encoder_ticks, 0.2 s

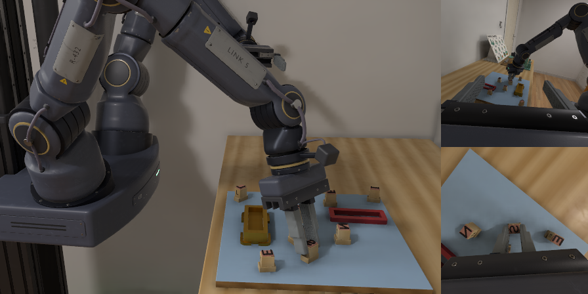R joints 10 35 10 102 -62 43 84, 524 -288 839, 25 -23 -94, -67 -74 0, 19. L joints 1 15 -20 120 75 80 45, 413 118 1058, 28 -96 -7, -96 -28 8, 110. Torso joints 455. Base. Camera 477 -951 1236, -13 93 -34, 99 14 0
2160,2444,2158,3207,1342,2540,3005,19,2063,2219,1820,3415,2898,2954,2557,110,455,0,0,2048

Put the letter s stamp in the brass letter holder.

2156,2416,2172,3199,1375,2573,2977,13,2063,2219,1820,3415,2898,2954,2557,110,455,0,0,2048
